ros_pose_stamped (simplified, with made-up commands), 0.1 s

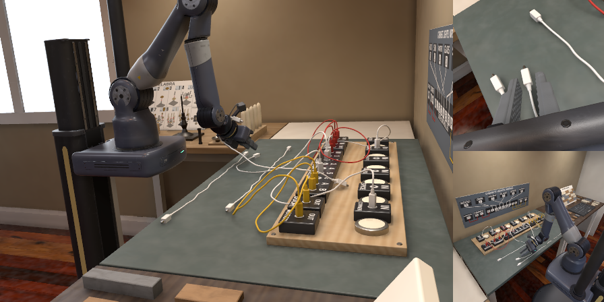R 398 167 871, 31 75 -59, 92 -38 -1, 21. Base. Camera 815 -1194 1187, -34 91 -22, 94 33 -7
pose: {position: {x: 0.3975, y: 0.1671, z: 0.8709}, orientation: {x: -0.741, y: -0.493, z: -0.378, w: 0.255}}
gripper: {position: 0.0208}
base: {forward: 0.0000, left: 0.0000, turn_left: 0.000}

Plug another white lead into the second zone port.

pose: {position: {x: 0.4198, y: 0.1842, z: 0.8752}, orientation: {x: -0.740, y: -0.488, z: -0.385, w: 0.258}}
